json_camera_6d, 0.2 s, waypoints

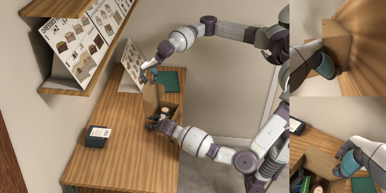R 30 -96 1965, 10 83 55, -92 -14 37, 33, tips 21 31 153, 30 86 154, 6 84 155. L 34 174 1979, -75 20 63, -45 54 -71, 3, tips 21 -42 153, 29 -65 154, 6 -65 155. Base. Camera 2149, 0 -82 -57
{"right": {"position": [0.030, -0.096, 1.965], "rotation": [-0.386, 0.537, -0.750, -0.918, -0.140, 0.372], "gripper": 0.033, "thumb": [0.021, 0.031, 0.153], "index": [0.030, 0.086, 0.154], "middle": [0.006, 0.084, 0.155]}, "left": {"position": [0.034, 0.174, 1.979], "rotation": [0.486, 0.815, 0.316, -0.447, 0.543, -0.711], "gripper": 0.003, "thumb": [0.021, -0.042, 0.153], "index": [0.029, -0.065, 0.154], "middle": [0.006, -0.065, 0.155]}, "base": [0.000, 0.000, 0.000]}

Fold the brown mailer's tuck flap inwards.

{"right": {"position": [0.029, -0.096, 1.966], "rotation": [-0.386, 0.537, -0.750, -0.918, -0.139, 0.372], "gripper": 0.025, "thumb": [0.021, 0.036, 0.153], "index": [0.030, 0.082, 0.154], "middle": [0.006, 0.079, 0.155]}, "left": {"position": [0.033, 0.179, 1.983], "rotation": [0.468, 0.820, 0.328, -0.454, 0.542, -0.708], "gripper": 0.000, "thumb": [0.024, -0.071, 0.142], "index": [0.029, -0.049, 0.146], "middle": [0.007, -0.054, 0.150]}, "base": [0.000, 0.000, 0.000]}
